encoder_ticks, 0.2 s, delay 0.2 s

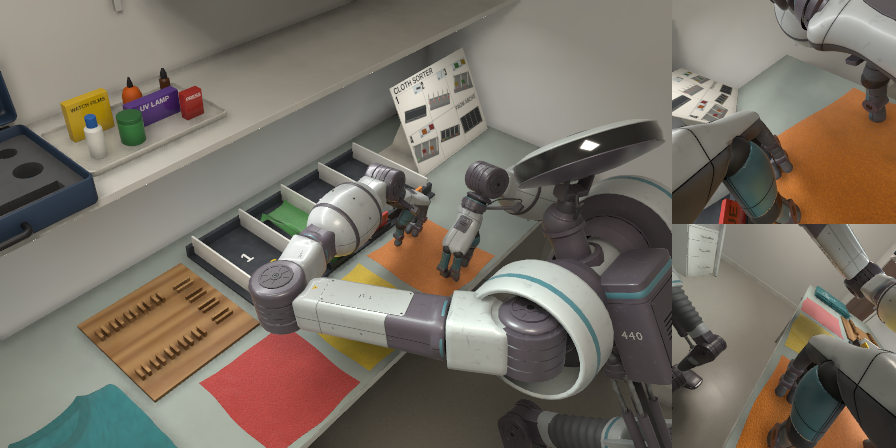R joints 60 53 -29 142 87 -83 -25, 429 -121 22, -1 1 -100, -4 100 1, 40, tips 17 8 153, 30 68 155, 6 68 155. L joints 113 26 -85 109 84 -56 -8, 610 -161 26, 0 -1 -100, -3 100 -1, 40, tips 17 -8 153, 29 -68 155, 6 -68 154. Torso joints 310. Base. Camera -143 965 1131, 53 -57 -63, -72 -69 2
2736,2652,1721,3661,3035,1105,1765,40,17,8,153,30,68,155,6,68,155,3331,2344,1084,3284,3009,1411,1961,40,17,-8,153,29,-68,155,6,-68,154,310,0,0,2048

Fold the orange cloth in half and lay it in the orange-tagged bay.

2729,2652,1719,3659,3028,1110,1759,40,17,8,153,30,69,155,6,69,155,3326,2344,1082,3282,3004,1415,1959,40,17,-8,153,30,-68,155,6,-68,154,310,0,0,2048
